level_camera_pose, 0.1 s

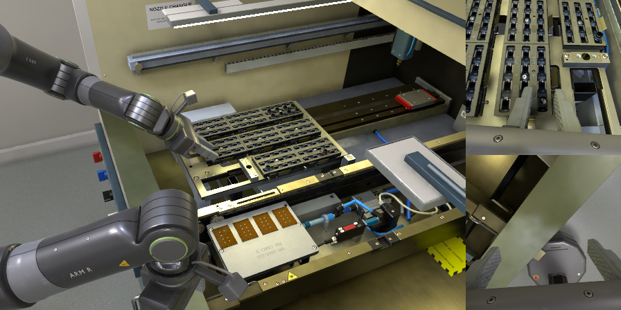R -69 583 318, 0 100 0, -38 0 -93, 110. L -47 665 805, 67 71 22, 31 0 -95, 27. Camera 1618, 1 64 77, 100 -1 0
R483646329500600500462500407110 L488666451567571522531500405027

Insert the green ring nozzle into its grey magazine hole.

L488665451
